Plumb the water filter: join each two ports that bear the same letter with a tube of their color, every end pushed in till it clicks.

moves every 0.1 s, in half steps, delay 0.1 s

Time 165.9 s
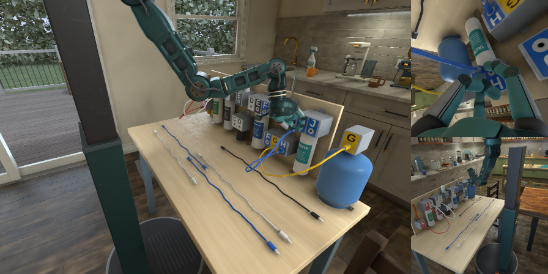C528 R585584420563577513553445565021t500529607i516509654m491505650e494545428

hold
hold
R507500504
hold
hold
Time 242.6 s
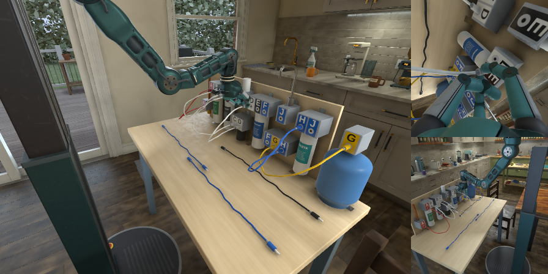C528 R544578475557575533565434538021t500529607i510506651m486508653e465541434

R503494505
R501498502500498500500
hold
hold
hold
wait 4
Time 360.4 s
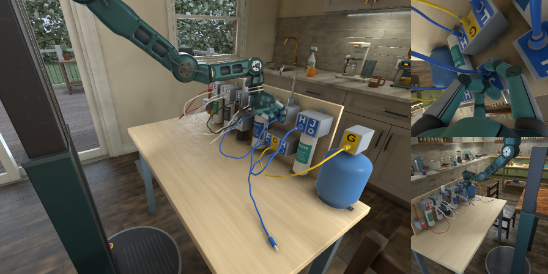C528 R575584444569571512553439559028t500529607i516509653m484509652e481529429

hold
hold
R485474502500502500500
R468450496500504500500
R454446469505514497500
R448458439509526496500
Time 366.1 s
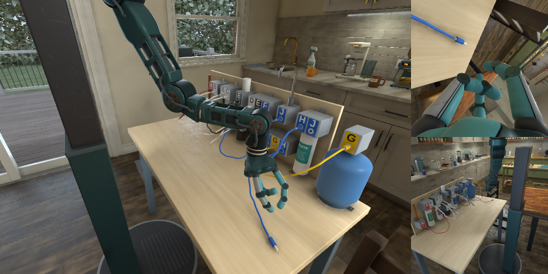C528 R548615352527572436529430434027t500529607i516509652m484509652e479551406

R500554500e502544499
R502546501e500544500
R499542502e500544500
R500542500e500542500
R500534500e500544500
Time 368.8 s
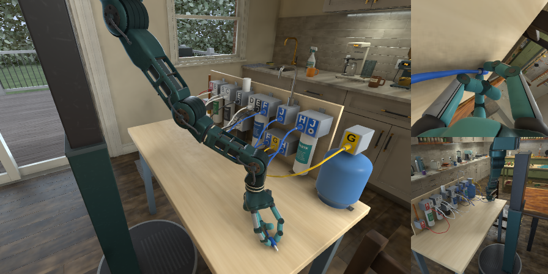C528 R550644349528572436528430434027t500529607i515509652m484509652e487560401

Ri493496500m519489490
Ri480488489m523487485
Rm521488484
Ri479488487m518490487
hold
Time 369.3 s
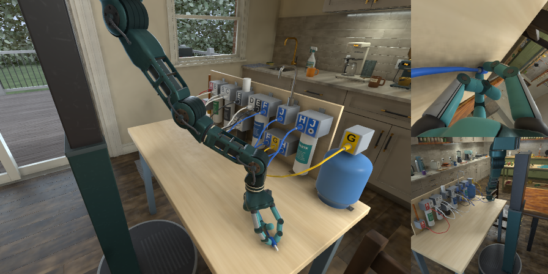C528 R550643348527571436528430434022t500529607i514508653m489506651e487560401

Rm518490488
hold
hold
Rm517490489
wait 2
R498498501
R498484501e500484500
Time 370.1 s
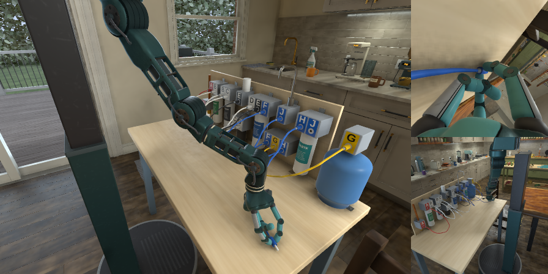C528 R550643349527572436528430434022t500529607i514508653m489506651e486560401

R499466502e502464501
R502454501e502452499
R498458501e502454501
R498468499e502464499
R500484500
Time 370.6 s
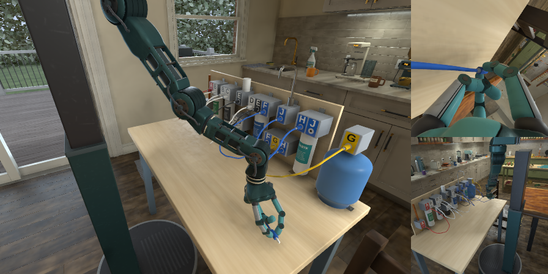C528 R550634349527572436529430434022t500529607i514508653m489507651e487550401

hold
hold
hold
hold
R497488503500490500500
R496476509500478500500
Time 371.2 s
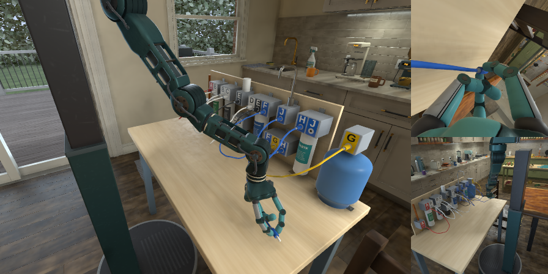C528 R550633349528572436529430434022t500529607i513508653m489507651e485551401

R494464515500468500500
R493456519500462500500
R493454519500460500500
R495454517500460500500
R499454518498460499500
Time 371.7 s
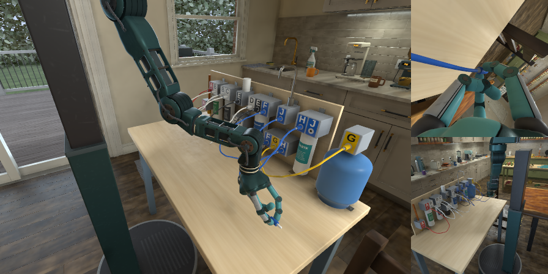C528 R548622354547572450550431448022t500529607i513508653m489507651e473559406

R501456521498460499500
R504456524500460500500
R508454525500460500500
R515456529500460500500
R522458535500460500500
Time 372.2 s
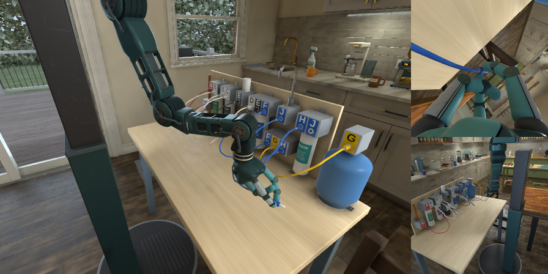C528 R550610361562572469565430469022t500529607i513508653m489507651e469560407

R531458541500460500500
R537456547500460500500
R544456553500460500500
R549456556499460502500
R551454559499460502500
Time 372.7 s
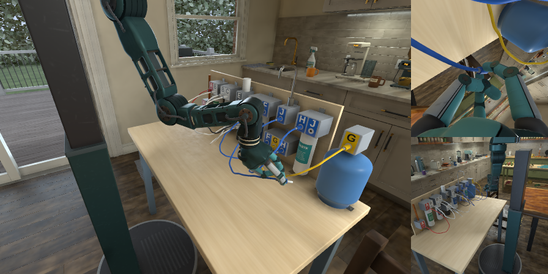C528 R559601372569572491571431491022t500529607i513508653m489507651e476558406

R552454561501460502500
R556454564501460502500
R559450565501460502500
R559450567499460502500
R559450567499460502500
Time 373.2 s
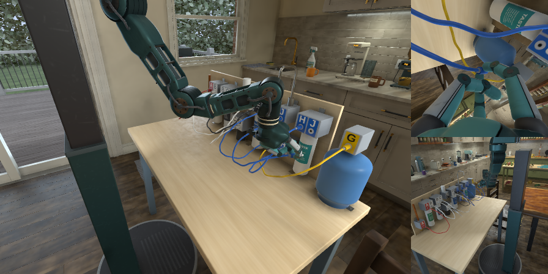C528 R573588389566573515572432517022t500529607i513508653m489507651e490549406

R556454564499464502500
R549458556499468502500
R536468543499474502500
R527478530499482502500
R514488516500490500500
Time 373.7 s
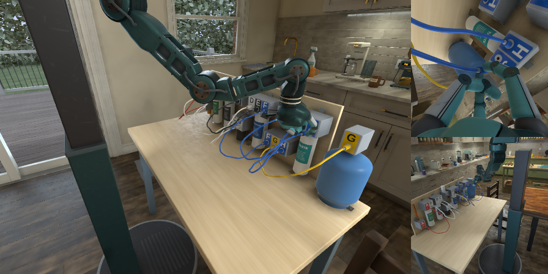C528 R585578404558575533565434537022t500529607i513508653m489507651e502538408

R506492508
hold
R500498500500500500500
hold
hold
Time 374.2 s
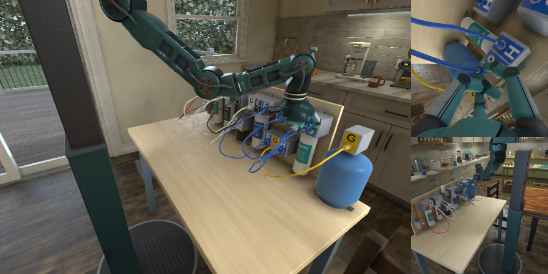C528 R587577406557575535564434539022t500529607i513508653m489507651e503537409

hold
hold
R500500500
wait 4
R501506504499496502500
R503516511499492502500
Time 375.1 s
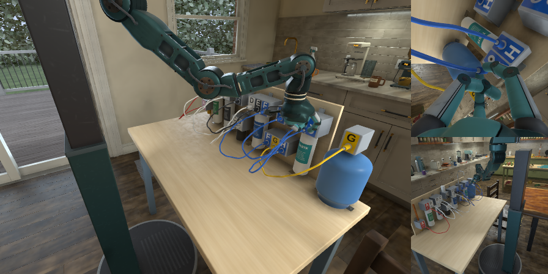C528 R587577406556575535564434540022t500529607i513508653m489507651e503537409

R504524516498490501500
R504526518498490501500
R506520516499490502500
R509514515
R510508511500496500500
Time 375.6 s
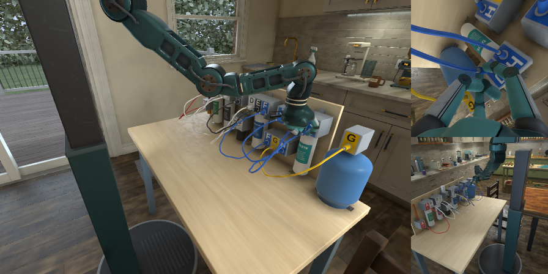C528 R588583410552576539561435545022t500529607i513508653m489507651e505535410

R510502509
R509498504
R509500504
R509500506
R507500506
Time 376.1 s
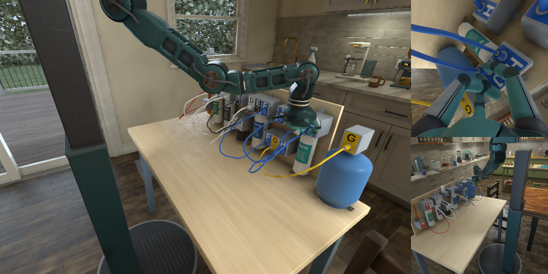C528 R591583411552576539561435546022t500529607i513508653m489507651e507533411

R505498503
hold
hold
hold
R503500503
R509500506
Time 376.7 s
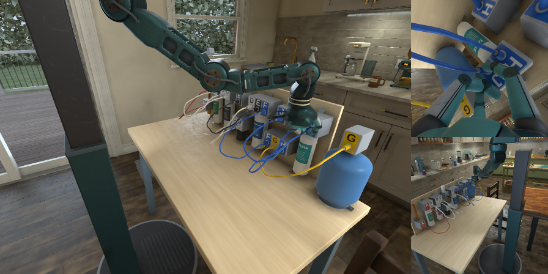C528 R591583412552576539561435546022t500529607i513508652m489507651e508532411

R512500509
R512500509
R511500507
R509500506
hold
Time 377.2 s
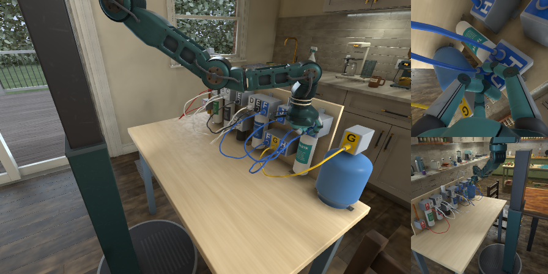C528 R593583412552576539561435546022t500529607i513507652m489507651e509530411

hold
Ri500500499m500500498
R507500506i507504500m488507499
Ri510506500m488507498
Ri510506500m487507498
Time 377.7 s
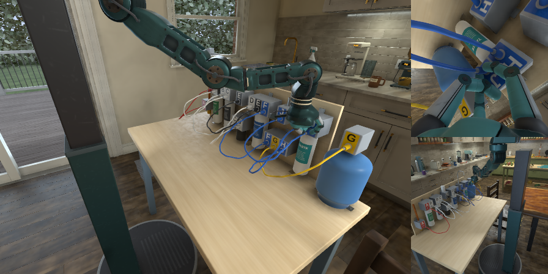C528 R594583413552576539560435546027t500529607i516509652m484509650e510530411

Ri502501500m498501501
Ri497498500m503498504
Ri495497501m512493502
Rm512493502
Rm505497501
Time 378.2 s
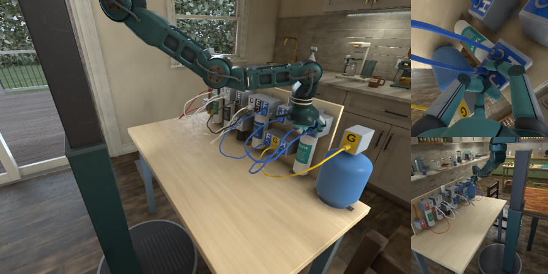C528 R594583413552576539561435546030t500529607i519511653m484509652e510530411

Rm498501501
Rm493504500
Rm490506499
Rm496502500
Rm501500500
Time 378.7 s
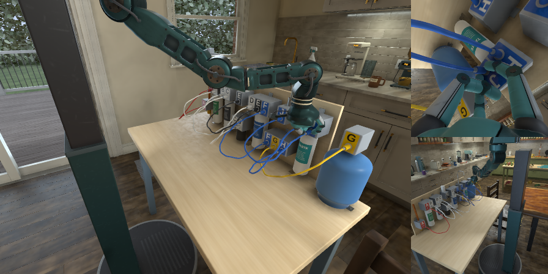C528 R594583413552576539561435546032t500529607i517510653m480512652e510530411

R498502499500504500500m504498501
R494504498500510500500m504498500
R490504499500514500500m502499500
R490504499500512500500
R492504500500508500500
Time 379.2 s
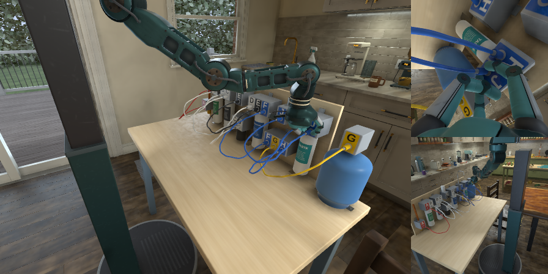C528 R592584413554576535564435542029t500529607i517510653m483510653e507533412

hold
R498500499
hold
hold
hold
Ri482490493m519489491
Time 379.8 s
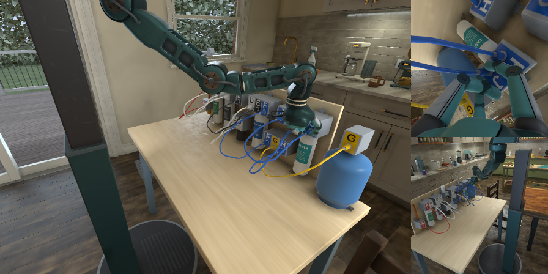C528 R592584413555576534565435540029t500529607i517510653m483510653e506534412

Ri479488490m520488490
Ri481489489m523487486
Ri476486483m524486483
hold
hold
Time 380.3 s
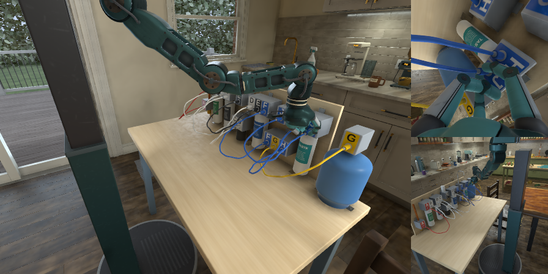C528 R592584413555576534565435540022t500529607i512507652m487507652e506534412

Ri477487484m523487484
hold
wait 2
R503500503
R511500507
R516500510
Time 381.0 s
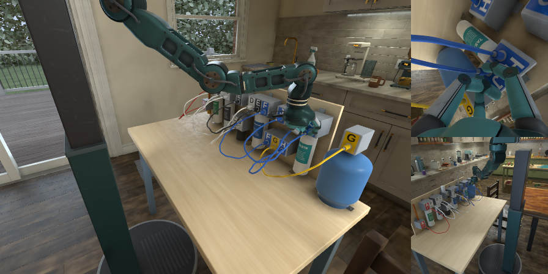C528 R592584413555576534565435540022t500529607i512507651m488507651e507533412

R519500513
R525500515
R528500518
R528498518
R528496520
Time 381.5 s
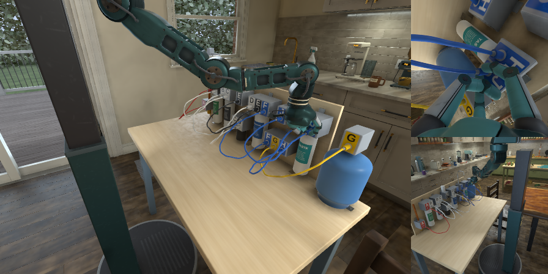C528 R593584413555577534566436540021t500529607i512507651m487507651e509530413

R522500518
R518502517
R519504515
R522506512
R522504510
